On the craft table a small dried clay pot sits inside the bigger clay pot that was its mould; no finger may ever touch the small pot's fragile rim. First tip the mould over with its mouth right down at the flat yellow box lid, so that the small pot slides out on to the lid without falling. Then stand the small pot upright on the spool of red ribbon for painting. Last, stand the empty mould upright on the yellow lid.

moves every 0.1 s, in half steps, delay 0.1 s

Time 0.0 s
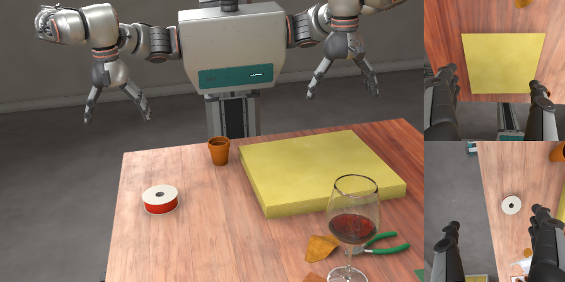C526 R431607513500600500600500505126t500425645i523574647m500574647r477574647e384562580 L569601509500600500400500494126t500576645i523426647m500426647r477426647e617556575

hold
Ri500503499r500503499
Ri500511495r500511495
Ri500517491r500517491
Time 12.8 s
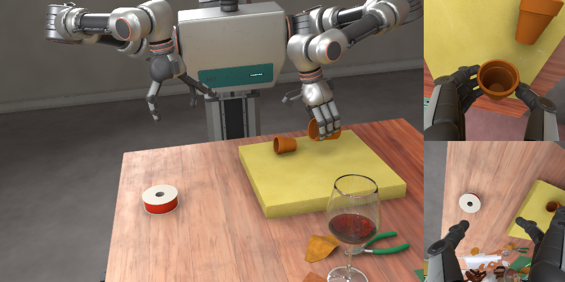C526 R470610525512599495583493555084t500444645i523603629m500546646r477603629e392561573 L566639537518598495475509596052t500540645i523468647m500471647r477477646e627568575

R586510526495464492500t500509500 L511494470485494535500e559522541
R584514525496466492500t500499500m500495500 L509494469485494535500
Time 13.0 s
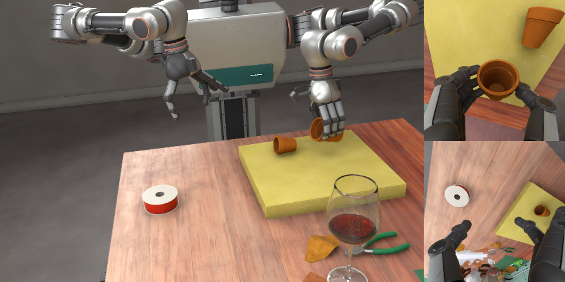C526 R479611528515599494574492566078t500449645i523603629m500545647r477603629e396560570 L567638533505599490471511595052t500540645i523468647m500471647r477477646e634571580

R584514525496466492500t500508500i500498502m500481498r500498502 L509496471487494536500
R583516525495464492500t500502499i500500499m500501500r500500499 L509498471487494536500
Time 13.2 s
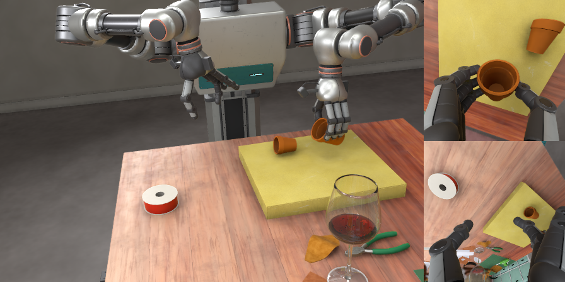C526 R489612530518598495565492576074t500450645i523603629m500542647r477603629e401561567 L567638530492598484467512594052t500540645i523468647m500471647r477477646e639573584

R583518523495464492500t500504499m500505500 L509498469485494535500
R581520524495464492500t500502500 L509498469485494535500
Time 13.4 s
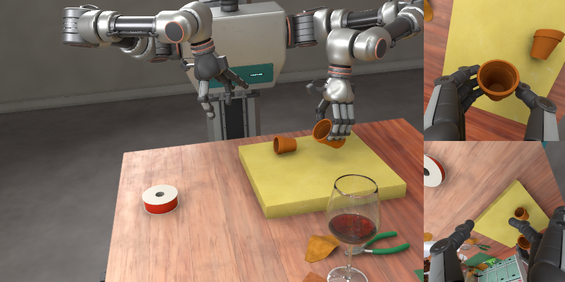C526 R498614533522598496554492584066t500453645i523601631m500537646r477601631e406562564 L568637527480596479464512592052t500540645i523468647m500471647r477477646e645578588

R579522523495464492500i500504496m500504500r500504496 L509500469485494535500
R577524523495464492500t500501500i500504496r500504496 L507502471484494537500
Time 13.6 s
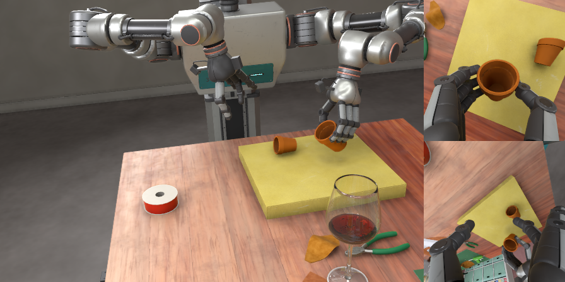C526 R505616535524597497544492589071t500454645i523599632m500542646r477599632e411563560 L569637524471592475461513591052t500540645i523468647m500471647r477477646e649582592

R576528520494466493500e552514477 L505504470486496537500
R574532519494466493500e551518478 L505504470487496536500
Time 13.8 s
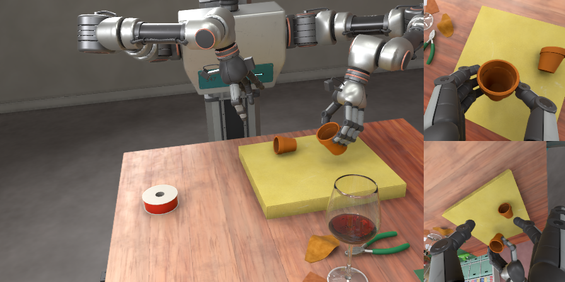C526 R514618538527596498531493595071t500455645i523600632m500543646r477600632e417566557 L569637521459586469457512589052t500540645i523468647m500471647r477477646e653587596

R568538519495464492500e546528479 L507506471485494535500
R561544519495464492500 L505508470485494535500
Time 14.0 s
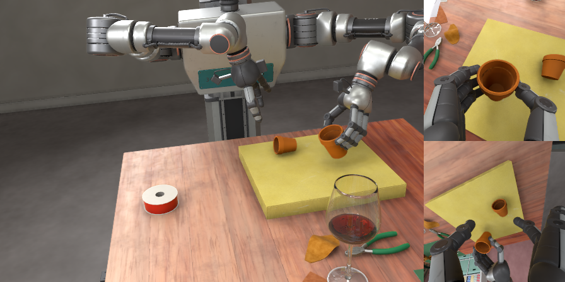C526 R524623540530595500515495599071t500455645i523599632m500543646r477599632e423567555 L570637516447576463454510588052t500540645i523468647m500471647r477477646e655592599

R552550515495464492500 L503510469487494536500
R543554512495466492500 L504514472487494536500
